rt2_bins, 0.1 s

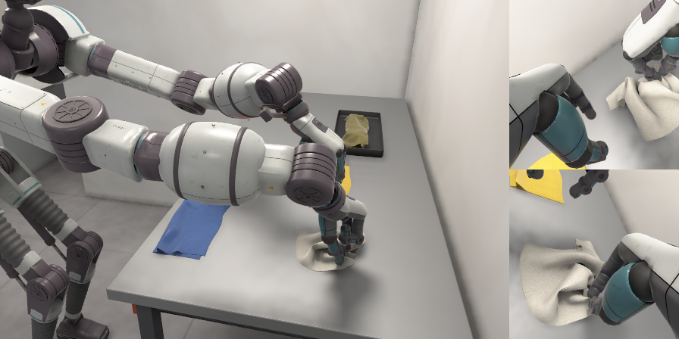R 1041 -261 894, 5 -6 -100, 59 81 -1, 0, tips 17 50 151, 25 66 153, 9 56 79. L 976 -97 965, -1 0 -100, -100 8 1, 24, tips 21 -27 153, 22 -89 155, 8 -54 93. Base. Camera 1038 -982 1435, -22 87 -44, 97 24 0

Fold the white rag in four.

0 128 128 131 130 130 127 255 128 128 128 128 128 128 128 128 128 128 128 128 128 128 128 203 128 128 128 128 128 128 128 128 128 128 128 128
